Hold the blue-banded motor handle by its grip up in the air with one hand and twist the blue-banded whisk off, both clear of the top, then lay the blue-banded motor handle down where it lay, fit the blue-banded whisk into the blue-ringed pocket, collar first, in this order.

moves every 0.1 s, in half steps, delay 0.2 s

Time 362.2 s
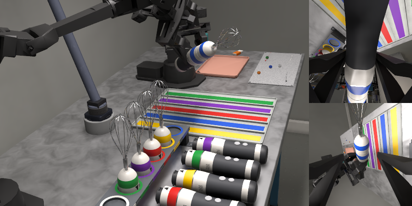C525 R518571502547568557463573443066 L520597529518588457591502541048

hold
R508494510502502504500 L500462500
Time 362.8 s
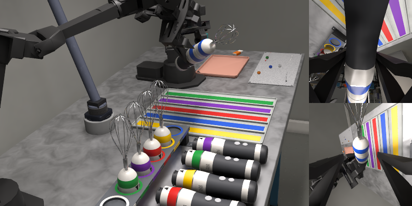C525 R520573504543571556459571443066 L520597529518588456591502541048

R539542541
R533530529
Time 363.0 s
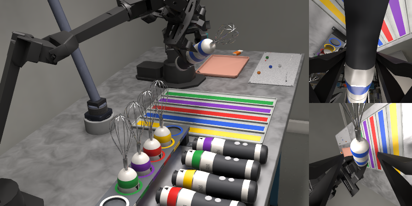C525 R523578507540574554453567442066 L520597529518588456591502541048

R525516523501500499460
R515502513503500497460
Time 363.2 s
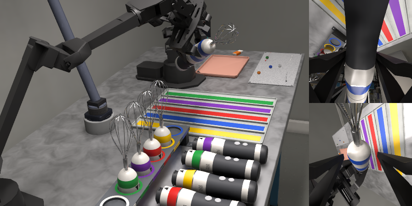C525 R526583510538576553452565442066 L520597529518588456591502541048

R508492510503500497460
R502484507503500497460
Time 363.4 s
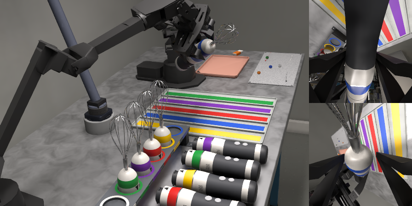C525 R528585511538576553452565442052 L520597529518588456591502541048

R500484506503498497490
R497484506503498497490
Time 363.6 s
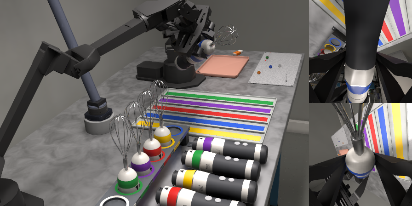C525 R528585511538576553451565442046 L520597529518588456591502541048

R497484506503498497490
hold
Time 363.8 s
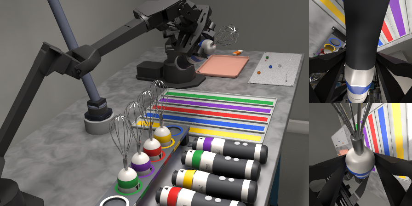C525 R529585511538576553451565442046 L520597529518588456591502541048

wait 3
R497472503505496491500 L500462500486506504500
R496462502509494484500 L497462500482510511500
R494452497511488475500 L496462499478516518500
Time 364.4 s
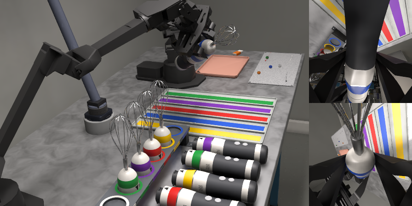C525 R529585511538576553452565442046 L520597529517588456591502541048

R493434493514486467500 L493458499473520524500
R494426489515484462500 L490454499470522527500
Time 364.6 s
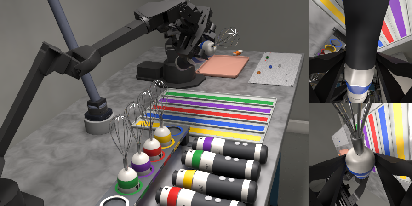C525 R529586511539574555454568443046 L520598529512589456592507539048

R495426485515484462500 L490458502470524527500
R496426480514484464500 L489462506473522527500
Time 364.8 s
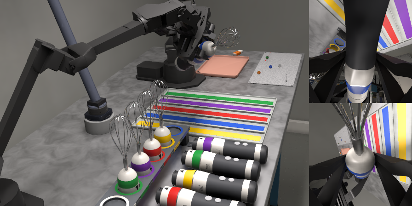C525 R529585511541569559461572443046 L519598529503587451593516534048

R500426476514488467500 L489464509476520524500
R503426470510492471500 L489466512480516519500
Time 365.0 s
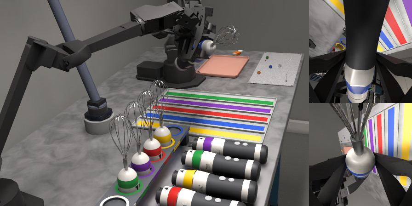C525 R529584512543565563469576443046 L519597529493585448593525527048

R507426466509496475500 L492466512481512515500
R507426463509500478500 L492468512485508511500
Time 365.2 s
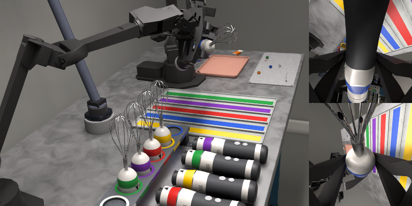C525 R529584512543561566476579443046 L518597530485583446592531522048

R509426460507502480500 L493468510486506509500
R511426458507502480500 L493470507488506508500
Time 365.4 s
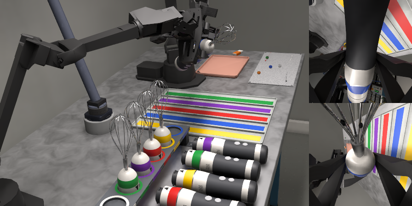C525 R528584512543560568479580444046 L518597530480581445592535519048

R508426464506500476500 L492470506486506509500
R507422463504498474500 L490472508486506509500
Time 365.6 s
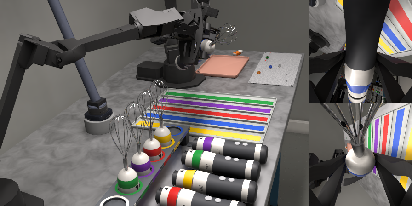C525 R529584511543558568477581446046 L518598530478580444591537518048

R506418460503496470500 L488472511486508509500
R508410456503494467500 L486472512486508509500
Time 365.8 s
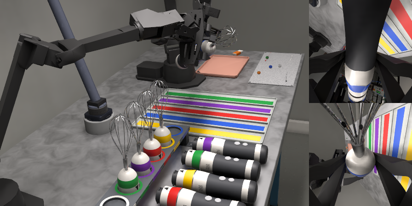C525 R529584511544557569477582447046 L518598531476579443591539516048

R508400453502494464500 L485472514486506509500
R509398451
